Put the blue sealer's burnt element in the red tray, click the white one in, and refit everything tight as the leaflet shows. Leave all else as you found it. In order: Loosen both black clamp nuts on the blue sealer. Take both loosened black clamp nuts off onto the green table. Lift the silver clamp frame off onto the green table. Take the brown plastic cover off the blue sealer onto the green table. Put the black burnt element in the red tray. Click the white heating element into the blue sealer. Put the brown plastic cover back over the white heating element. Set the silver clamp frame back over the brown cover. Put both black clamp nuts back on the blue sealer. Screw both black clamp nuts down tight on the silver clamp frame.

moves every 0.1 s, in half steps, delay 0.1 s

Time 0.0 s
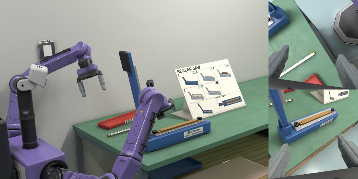C514 R522627645522551583591459501094e475662556 L447625724525589461406532512094e359610726

hold
L506498503506500498500
L519496506514502495500e512502503
L535494511523504490500e526504498
L552490518535508487500e539502487
L562488521543508484500
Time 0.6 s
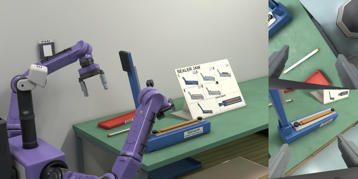C514 R522628645522551583591460501094e475662556 L452624726529591471408534518094e362611725

L568486522547508484500
L568484522549508484500
L568484524549508484500
L560486523543508486500
L550488518535506489500
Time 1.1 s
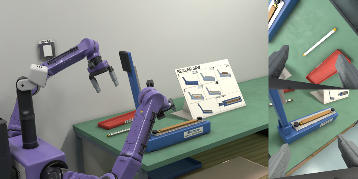C514 R522628645522551583591460501094e475662556 L466621730538592501414535536094e373611718

L531490511523504492500
L517494507
hold
L500500502502500500500
hold
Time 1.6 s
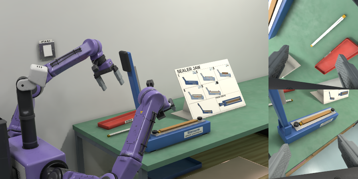C514 R522628645522551583591460501094e475662556 L470619732541591510415534541094e376612715

L500500500
R500498500 L500498500
R500490500e500492500 L500492500e500492502
R500482500e500482500 L500482500e500482502
R498472500e500472500 L500472500e498470502
R498462500e500462500 L500462500e500462500
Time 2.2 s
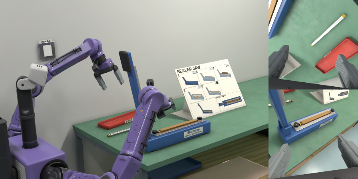C514 R522626645522551583591460501094e475660556 L470617732541591510415534541094e376609715

R498452500e500454500 L500454500e500454500
R500444500e500446502 L500444500e504450500
R500436500e500440504 L498436500e508450499
R500438500e500440504 L498436500e508450499
R500442500e500444502 L500442500e504450500
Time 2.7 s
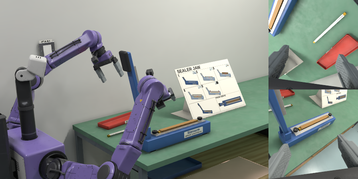C514 R522614644522551583591460501094e476648556 L470606732541591510415534541094e377599715

R500448500e500448500 L500448500e500448500
R500448500e500448500 L500448500e500448500
R500448500e500448500 L500446500e500448500
R498446500e500446500 L500446500e500448500
R498448502e500448500 L500448500e498446500
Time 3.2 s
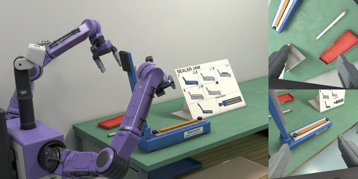C514 R522602644522551583591460501094e476637556 L470594732541591510415534541094e377588715

R500446502e500446500 L500448500e498446500
R500444500e500446500 L500444500e500446500
R500446500e500446500 L500446500e498446500
R500446500e500446500 L500446500e500446500
R500446500e500446500 L498446500e500446500
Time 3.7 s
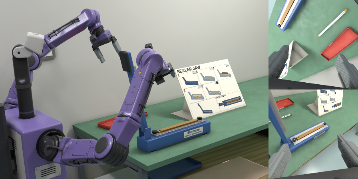C514 R522592645522551583591460501094e476627556 L470584732541591510415534541094e377578715

R500446500e500446500 L498446502e500448500
R498448500e500450500 L500448500e498448500
R498448500e500448500 L500448500e498446500
R500448500e500448500 L500448500e498446500
R500446500e500446500 L500446500e500446498
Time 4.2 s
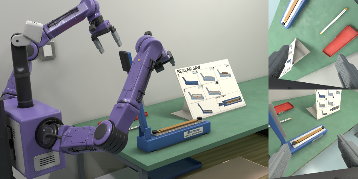C514 R522580645522551583591460501094e476616556 L470572732541591510415534541094e377567715

R500446500e500446500 L500446500e500446498
R500446500e500446500 L500446500e500446500
R500446500e500446500 L498446500e500446500
R500446500e500446500 L498446500e500448500
R498448500e500448500 L500448500e498448500
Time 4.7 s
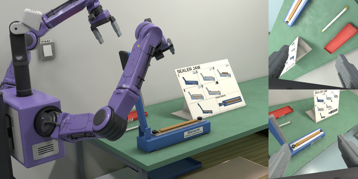C514 R522568644522551583591460501094e476602556 L470559732541591510415534541094e377553715

R498448500e500448500 L500448500e500448500
R500450500e500450500 L500450502e498448500
R500450500e500450498 L500452502e496448500
R500456500e500454496 L500456500e492444501
R500464500e498462496 L500464500e490450501
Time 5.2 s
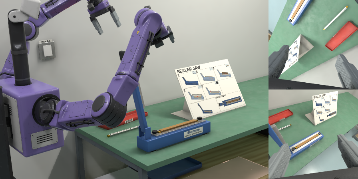C514 R522557644522551583591460501094e476591556 L470549732541591510415534541094e377541715

R500476500e500474496 L500474500e492464501
R500486500 L498486500e496482500
hold
R500498502
hold
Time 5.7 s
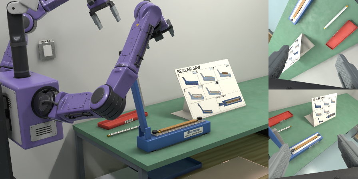C514 R522553644522551583591459501094e475587556 L470545732541591510415534541094e376537715

hold
hold
hold
B496500495
B487500483
L498498496 B476501466
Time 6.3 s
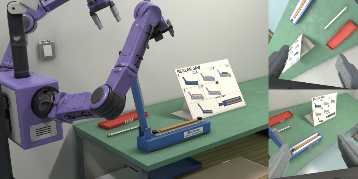C514 R522553642523552583592460500094e472587552 L471545730541591509416534543094e375537714

R491494487 L493494489 B466502451
B457502441
L493494489 B451503435
R494498499 L496498498 B448503430
R496498502 B449503430
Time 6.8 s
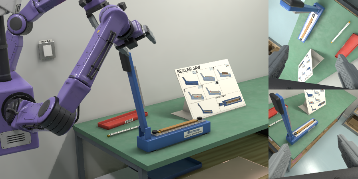C514 R500553600539551577590460481094e440587528 L468544697542591501426534558094e373537703

B451503435
B457503441
B465502453
R504500506 B475501468
R509502509 L507504509 B486501483
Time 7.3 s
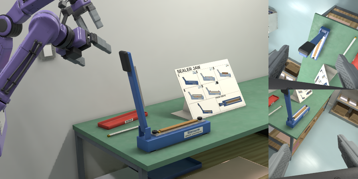C514 R465552560555551566583459462094e386588501 L456544661542591492441534574094e365537688

R511502511 L509504511 B498500491
B509500487
R510504505 B520500473
R506502498 B529499458
L505502494 B537498445
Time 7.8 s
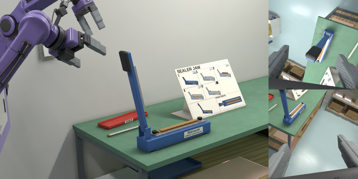C514 R467552553560551561580459455094e382587498 L465544654541591488447534578094e376537687

R501502492 B543498436
B548497431
B552497426
L502500498 B553496424
L502500496500502500500 B552496426
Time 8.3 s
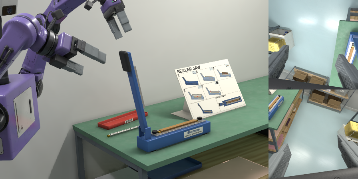C514 R469552521574551544566459436094e374588491 L495544620536591478469534589094e416537675

B549497431
B544497439
B537498447
R496496504 L494496504 B529498459
L495496506 B519499473
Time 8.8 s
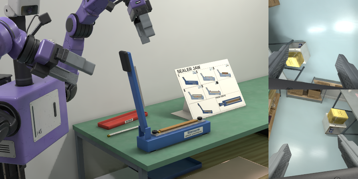C514 R466553495582551527550460424094e366588487 L512545585530591471490534594094e447537657

B510499487
R499498506 L495496508 B504499502
L497498508500498500500 B505500514
B510500526
R508502501 B516500537
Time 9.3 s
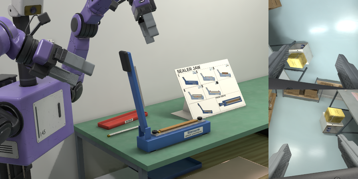C514 R469552494582551527550459424094e368587486 L514544586531591471489534593094e450537655

R512504499 L512504499 B521500549
B525501559
L502500506 B528501567
B531502573
R500498506 B533502578
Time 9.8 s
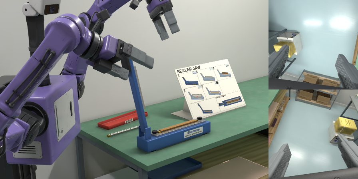C514 R510552512573551545566460437094e415587481 L533544612536591479468533589094e455537665

B534502580
B534502580
L500500502 B534503580
B532502577
B530502569
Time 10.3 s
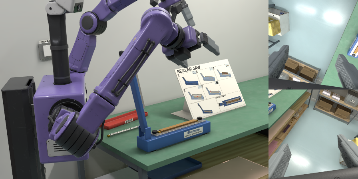C514 R554553548557551564582460459094e471587491 L547544650541591490444533576094e456537678

B527502562
B523502555
R498498496 B519501544
L496498496 B514501531
B509501519
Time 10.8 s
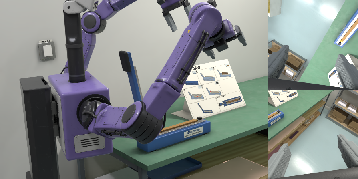C514 R575553577545551573588460475094e504587505 L550545676542591498431534564094e455537687

R494498495 B504501508
L498498494
R496498494
hold
hold
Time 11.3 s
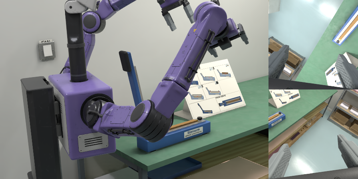C514 R576552579544551574588459476094e507587506 L550544677542591498430534563094e455537687

hold
hold
hold
R489514515503506514466 L500512506506512500466 B500500500
R481532536504514530500 L505530516512526499500
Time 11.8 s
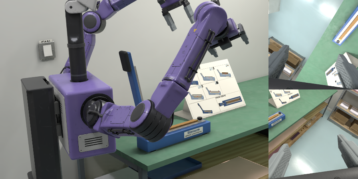C514 R576553579543551574589461475073e507587506 L550545677542591498431533564079e455537687

R469556563506524550500 L508554529520544500500
R461574584507534566500 L511570539528558500500
R454584594508542576500 L512582545534570501500
R452586596506546578500 L514588547536576501500
R454586596505550578500 L514592547536578501500
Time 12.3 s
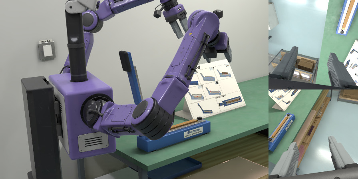C514 R569566594535564568589500454060e508586507 L552558684541591499460519590060e452536694

R456588596503554578500 L514594547536578501500
R456586598503556578500 L514592549536578501500e502522570
R456586598500558576500 L514592547538578501500e506528570
R456586598496560573500 L514592547538578501500
R458584598492562571500 L514592547536580501500
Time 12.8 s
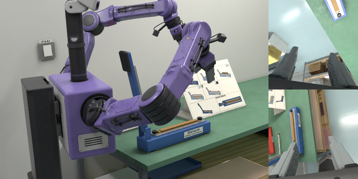C514 R558587617518580557544546423060e515577517 L556580695541591501523489597060e452542711

R458584598490564567500 L514592547536580501500
R458584600487564563500 L514592549536578501500
R458582600487564559500 L514592547536578501500
R458582600485564557500 L514592547536578503500
R458582598483564556500 L514592547536578503500
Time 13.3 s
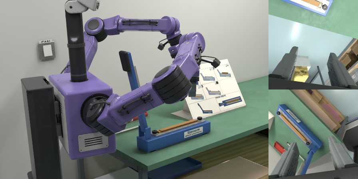C514 R550605639501590544480544412060e525568535 L559600706540592502572467561060e455551723

R456582596480564552500 L514592547536578503500e518558553
R452580596478564548500 L514592547536580503500
R450580597476564546500 L514592549536580503500
R448580597476562544500 L514592549536580503500
R446580595473562542500 L514592547536578503500
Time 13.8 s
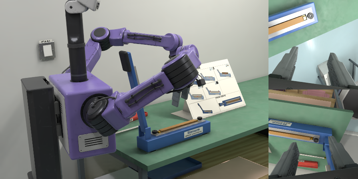C514 R539623660485594531430512430060e533566560 L563620716539592503592461499060e460563733

R443580591471560539500 L516592547536578503500
R441578591469560537500 L516592545534578503500
R439578589467560535500 L514588545534576503500
R441574587467558533500 L512584543532572503500e514560523
R448562573472550526500 L509568535526558502500
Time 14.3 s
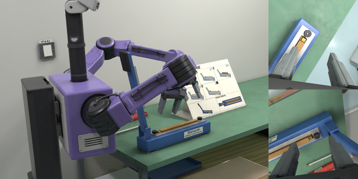C514 R528639678471594520409479464060e534570582 L566638725539592504578470445060e463573738

R460548555478538520500 L506550526518544502500
R477528532487524511500 L505526514512526501500
hold
hold
R500498500502500500500
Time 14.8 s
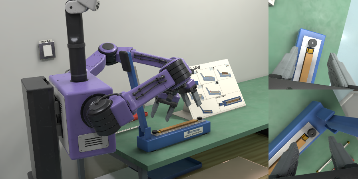C514 R521647687464592514407466489060e532577597 L567647729539592505561478424060e465580740

hold
hold
hold
R496508502498502496474 L502506500499496506474
R490520505493502491500 L508514501495494512500
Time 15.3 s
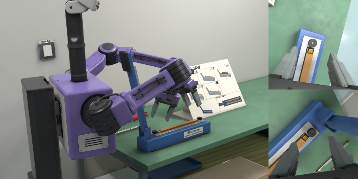C514 R521647687465592515407466489051e532577597 L567647729538592505562479424058e465580740

R481540512487504483500 L514522503494490523500
R477554514482506477500 L518526504493488531500
R477554512480508472500 L522528504491486537500
R483544507479510470500 L522528502491486539500
R488530505482508471500 L522534500493486537500
